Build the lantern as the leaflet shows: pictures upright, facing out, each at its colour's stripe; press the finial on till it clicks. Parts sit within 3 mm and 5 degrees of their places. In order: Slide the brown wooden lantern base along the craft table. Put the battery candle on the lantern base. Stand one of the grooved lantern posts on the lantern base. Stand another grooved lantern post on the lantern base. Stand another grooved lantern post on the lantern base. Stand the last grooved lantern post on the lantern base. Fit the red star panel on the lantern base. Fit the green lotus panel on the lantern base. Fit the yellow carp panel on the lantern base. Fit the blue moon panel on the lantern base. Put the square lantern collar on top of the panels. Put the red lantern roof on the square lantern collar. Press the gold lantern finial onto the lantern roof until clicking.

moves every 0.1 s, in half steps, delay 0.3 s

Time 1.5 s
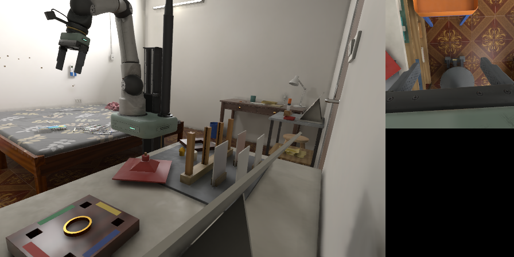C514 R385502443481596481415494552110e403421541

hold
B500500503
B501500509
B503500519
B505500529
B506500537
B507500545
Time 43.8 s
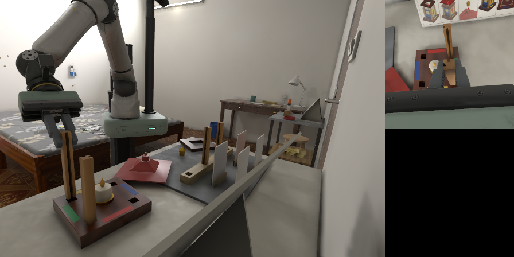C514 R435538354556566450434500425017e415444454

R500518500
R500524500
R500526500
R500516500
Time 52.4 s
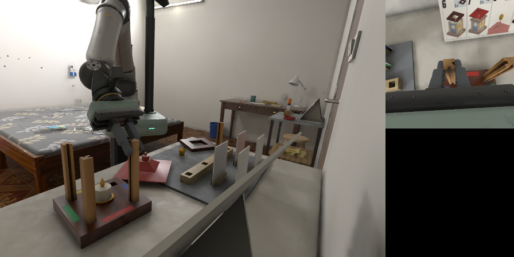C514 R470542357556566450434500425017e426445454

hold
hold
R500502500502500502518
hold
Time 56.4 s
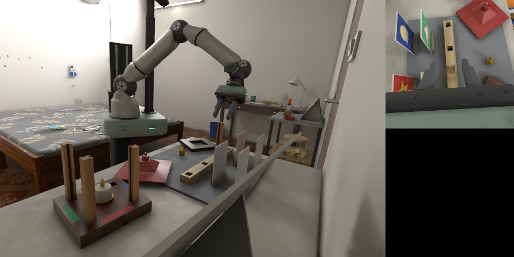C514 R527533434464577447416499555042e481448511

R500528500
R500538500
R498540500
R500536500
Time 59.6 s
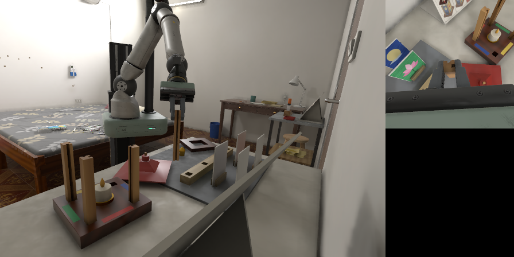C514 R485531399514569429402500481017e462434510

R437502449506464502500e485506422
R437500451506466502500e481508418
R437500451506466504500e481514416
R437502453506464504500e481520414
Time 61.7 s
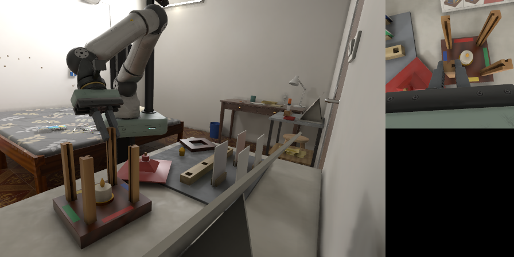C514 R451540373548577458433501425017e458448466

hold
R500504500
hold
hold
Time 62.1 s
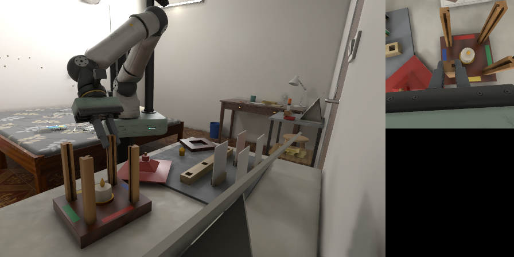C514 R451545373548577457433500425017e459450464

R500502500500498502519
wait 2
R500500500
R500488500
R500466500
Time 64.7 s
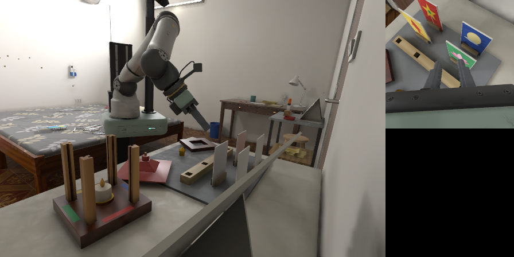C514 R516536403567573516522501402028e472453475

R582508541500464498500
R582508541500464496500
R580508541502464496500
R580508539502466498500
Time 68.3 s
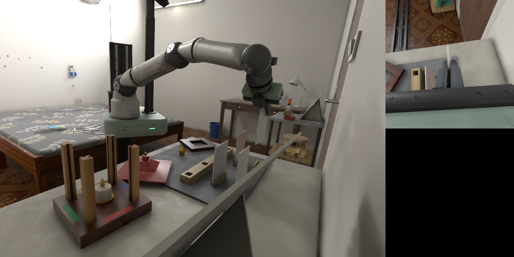C514 R563521425548566557576500435003e481473465

R466490468506536492500
R466494466506534492500
R466494466504534492500
R466494466502536492500
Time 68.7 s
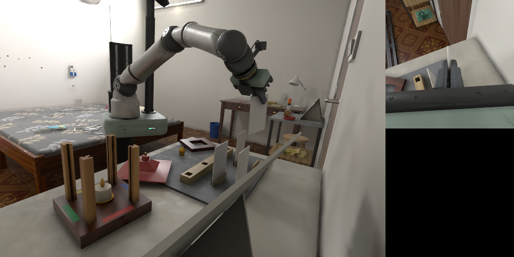C514 R556514418565561545557501418003e476460471

R466492466502536492500
R466494466504536490500
R464494466502534490500
R464492464500534492500
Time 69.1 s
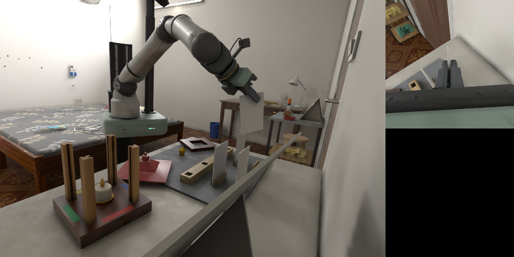C514 R548513410579555527532500405003e471452475

R464492464500536492500
R462494464500536492500
R460494464500536492500e486480522
R460494464500536494500
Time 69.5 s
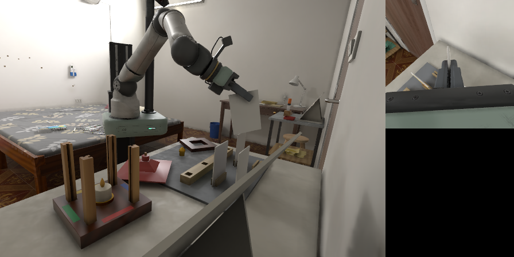C514 R541511402587548506506500400003e465445479

R462492464498536494500
R460494464498536496500
R458494464498536498500
R456494463498536498500
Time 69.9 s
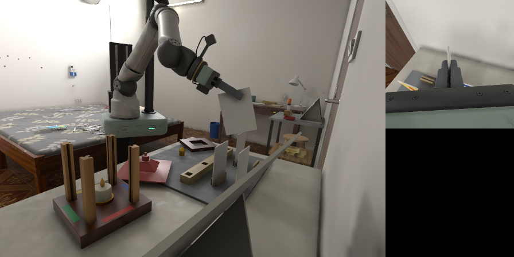C514 R532510394588543481479501402003e462441483

R456494463498538498500
R456496463500538498500
R456494463500536500500
R456494463500536502500
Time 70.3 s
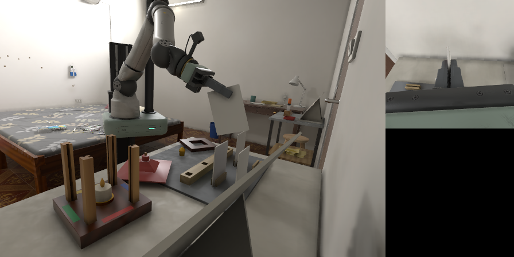C514 R522509386580541457453500412003e459437488

R454496465500538502500
R454494465500538500500
R454496467502536502500
R454496467504536502500
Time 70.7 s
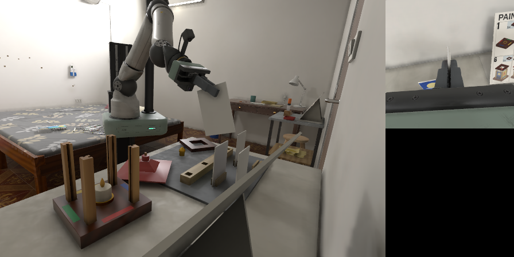C514 R513508378565541436430500429003e459436491

R452494467504538502500
R454496467504538504500
R454496469506536504500
R454496469506536502500
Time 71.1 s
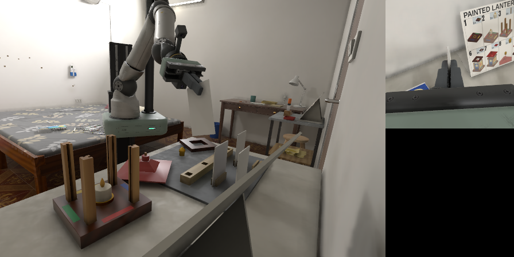C514 R502507371544543422413501451003e461436494

R452496469508536502500
R454498471508536502500
R452498471508536502500
R456498473510534502500
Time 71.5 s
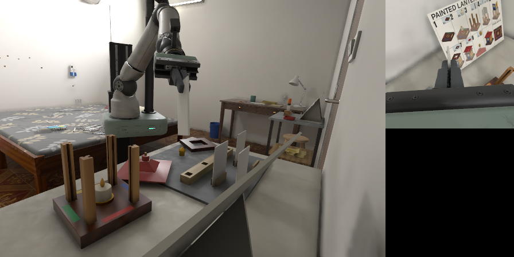C514 R492506364520548415403500477003e464438494

R454498473510536500500
R452496473510536500500
R458498476510534498500
R454496475510534498500
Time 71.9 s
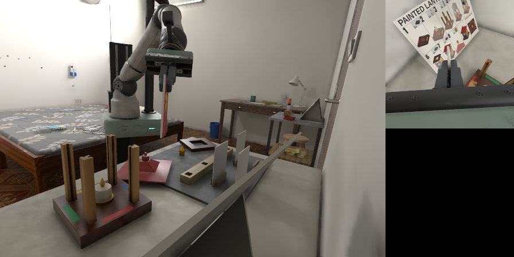C514 R482505358496554416400500504003e465440488

R454496475510534498500
R456498475508536496500
R456498475508536496500
R458496478508534496500
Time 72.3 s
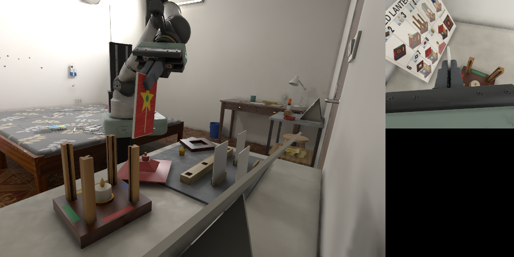C514 R471505352476561424405499530003e464444480

R458498478508534496500
R466506482506528496500
R474516486506522496500
R484526494502512498500
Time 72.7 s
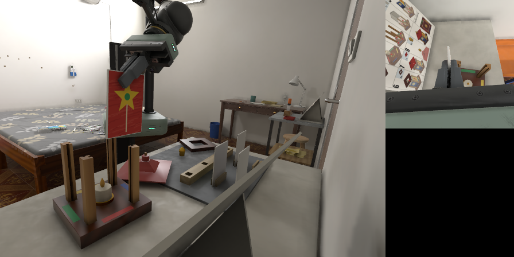C514 R462504347459566438416500555003e465451469

R494536496500504498500
R500524500500502500500
R500508500
hold
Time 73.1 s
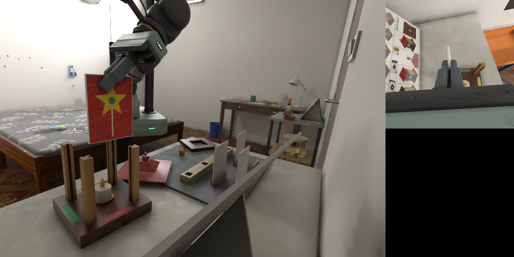C514 R457509345452569446425499566003e465456464

hold
R500500500
R500504500
R500506500
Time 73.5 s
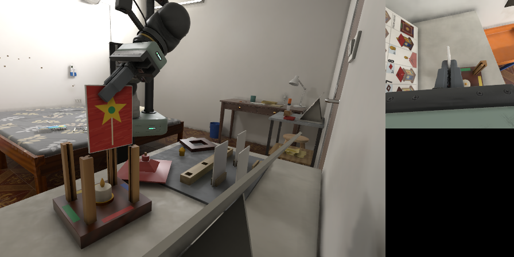C514 R457511345452569446425499566003e466456464

R500510500
R500516500
R500520500
R500514500
hold
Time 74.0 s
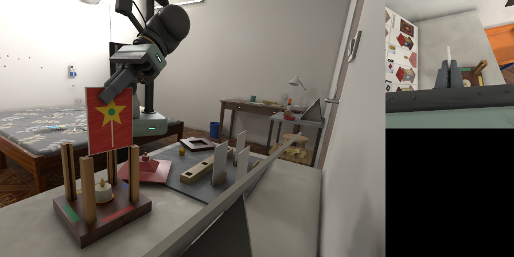C514 R457513345452569446425500566003e466457463

hold
R498520500
R498542500
R500558500e518522496
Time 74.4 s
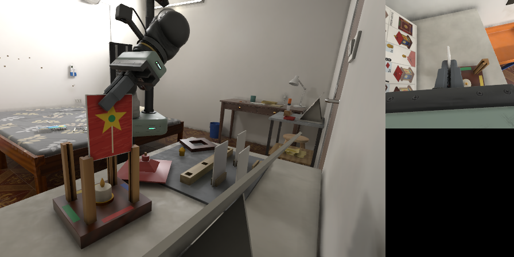C514 R457515345452569446425499566003e466457463

R500566502e522526494
R500572502e520528492
R500572500500500498500e516528490
R500570500
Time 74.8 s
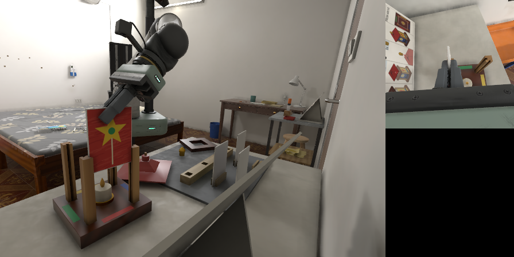C514 R457525345452569446425499566003e470462462

R500564502
R502548500
R502532500500500500519
R500516500
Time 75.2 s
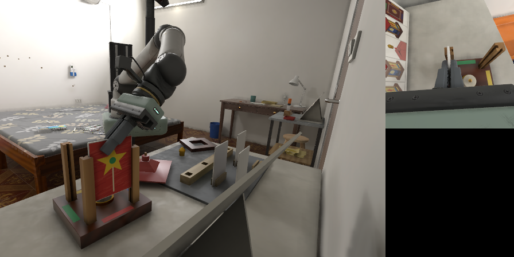C514 R457541345452570446425500566003e473468460

hold
hold
R500496500
R500478500
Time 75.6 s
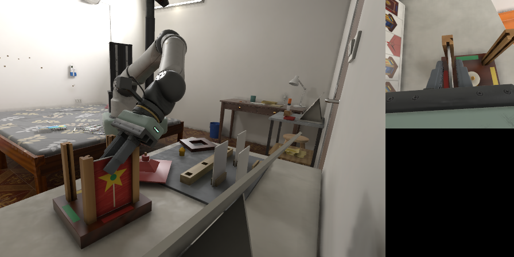C514 R457547345452570446425500566022e474470459

R500456500
R504434504
R512422508500498502500
R532434522
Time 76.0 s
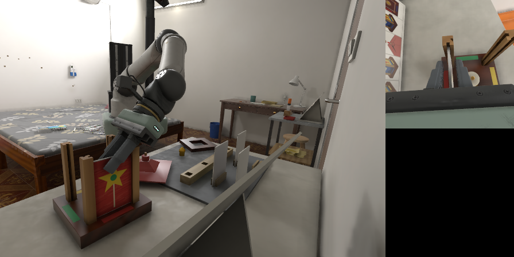C514 R457544345452570446425500566022e473468460

R552460537500496500500e516478540
R569488549e527490546
R577508557500496500506e533498546
R579518559502494500500e533502546
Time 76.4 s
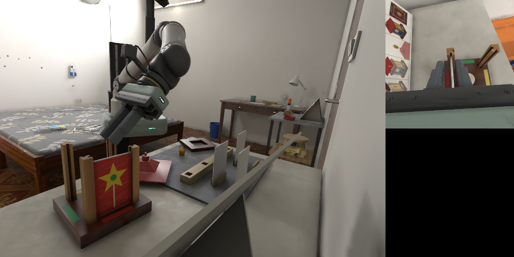C514 R462529348453569446424500565022e473461466

R581520559500494500500e531504544
R581520559500496500500e532506542
R581520559500496500500
R579520559500494500500
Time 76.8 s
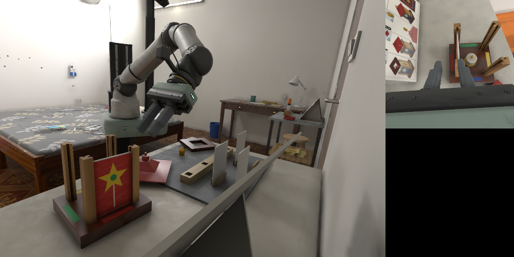C514 R479531361455570444422500562028e480461476

R579520559500494500500
R581520557500496500500
R581520557502496500500
R577518557502494500500
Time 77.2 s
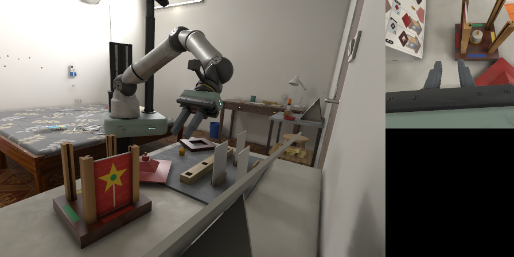C514 R497535374458569442419500559028e486462485

R571516555500494500500e526522534
R558514541
R540510526500498500500
R518504512
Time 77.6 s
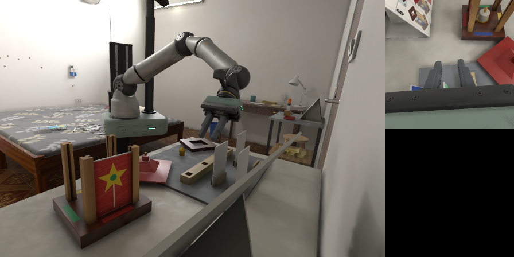C514 R514539386460570441417500556028e492467492

hold
hold
R500500500
R500502500
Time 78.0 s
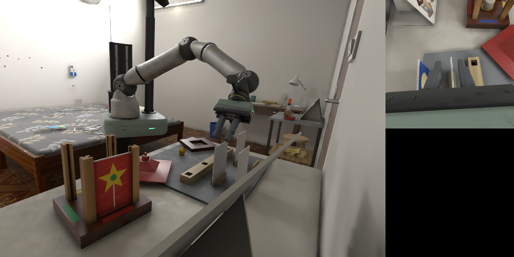C514 R522541391460570440416500555028e493469494

R500514500
R500526500
R500536500
R498540500
R498536500
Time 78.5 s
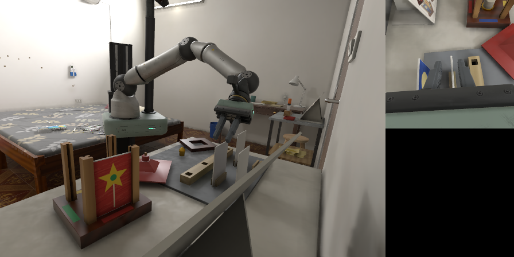C514 R522543392461570440416500555028e494470494

R500526500
R500514500
hold
hold
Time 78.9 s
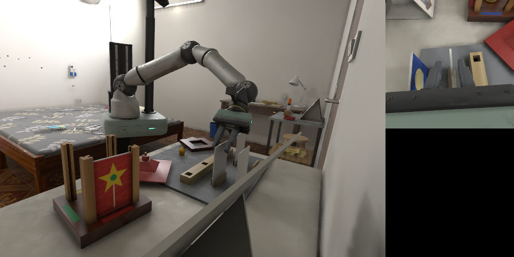C514 R521551392461570440416500555028e496474493

R500500500500500500472
hold
hold
hold
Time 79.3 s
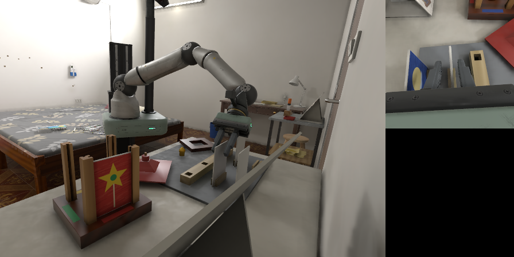C514 R522552391461570440416500555018e496474493

R500488500
R500470500
R498450500500498500500
R494438496500496500500
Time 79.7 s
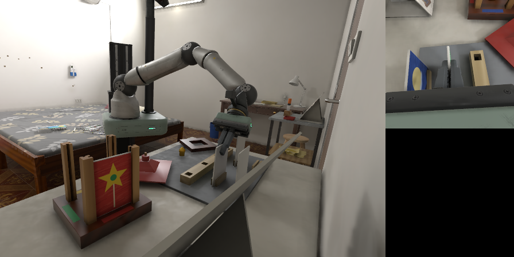C514 R522551391461570440416500555003e496473493

R482436488496490502500
R464446474492482506500e478458522
R450454463488474506500e478458524
R444458459488470506500e472454524
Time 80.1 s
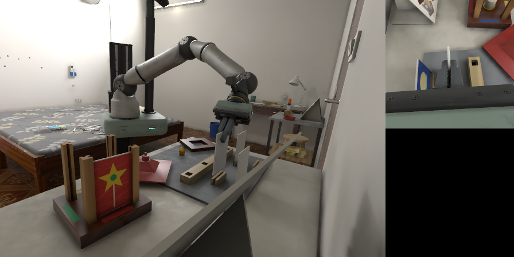C514 R520539390463569438414500551003e492466495

R440458459488468504500
R442460457486468504500
R442462459486468504500
R442462459488468502500
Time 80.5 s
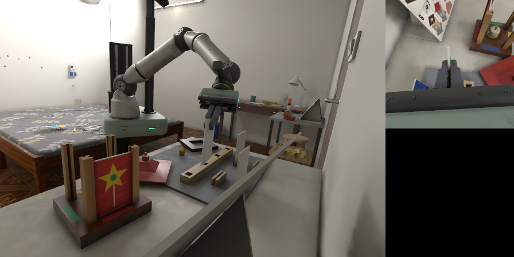C514 R508529382475561425405500531003e485456499

R440458459490468500500
R438460457492466500500
R438460457494464500500
R436460459496464500500
